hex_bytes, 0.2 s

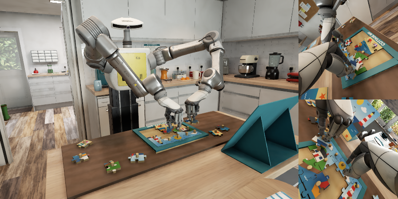R 110 331 791, -1 100 -2, 82 0 -57, 10, tips 15 32 135, 16 69 136, 7 47 80, -10 44 71. L 212 318 868, -2 100 1, 85 1 52, 0, tips 16 -37 135, 17 -61 136, 7 -47 73, -11 -45 65. Base. Camera 412, -1 24 97, 100 3 0

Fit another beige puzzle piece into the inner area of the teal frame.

54F75A807801807590E7F80080080080080080080080080080080080084D55E83480D811A61FFF800800800800800800800800800800800800800800800
